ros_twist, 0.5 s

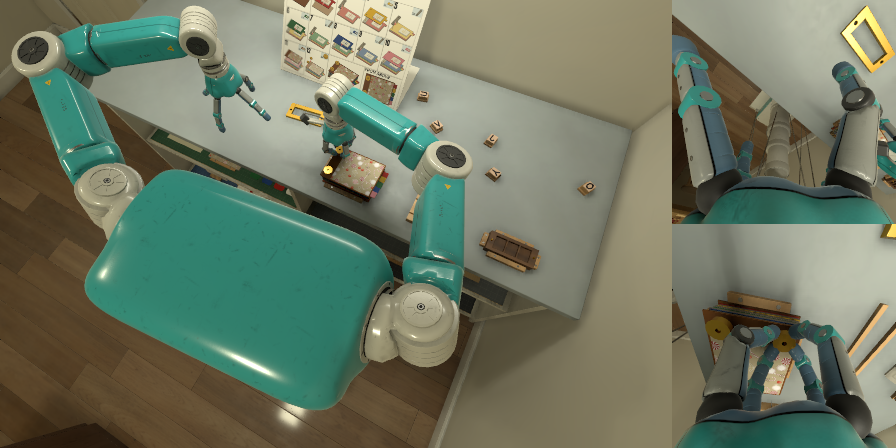R 447 32 51, -1 -1 -100, 78 -63 0, 18, tips 0 -15 123, 16 0 122, 0 16 123, -16 0 123. L 396 289 180, 0 0 -100, 100 -8 0, 124, tips 0 69 123, 94 0 110, 0 -69 123, -96 0 108. Base. Camera -12 -202 845, 29 19 -94, 38 -92 -6

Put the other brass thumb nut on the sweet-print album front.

right_twist: {linear: {x: -0.001, y: 0.001, z: -0.001}, angular: {x: -0.01, y: -0.01, z: -1.48}}
right_gripper: {position: 0.004}
right_thumb: {thumb_x: 0.000, thumb_y: 0.000, thumb_z: 0.000}
right_index: {index_x: 0.002, index_y: 0.000, index_z: 0.002}
right_middle: {middle_x: 0.000, middle_y: 0.000, middle_z: 0.000}
right_ring: {ring_x: 0.000, ring_y: 0.000, ring_z: 0.000}
left_twist: {linear: {x: 0.000, y: 0.000, z: 0.000}, angular: {x: 0.00, y: 0.00, z: 0.00}}
left_gripper: {position: 0.124}
left_thumb: {thumb_x: 0.000, thumb_y: 0.000, thumb_z: 0.000}
left_index: {index_x: 0.000, index_y: 0.000, index_z: 0.000}
left_middle: {middle_x: 0.000, middle_y: 0.000, middle_z: 0.000}
left_ring: {ring_x: 0.000, ring_y: 0.000, ring_z: 0.000}
cmd_vel: {linear: {x: 0.000, y: 0.000}, angular: {z: 0.000}}
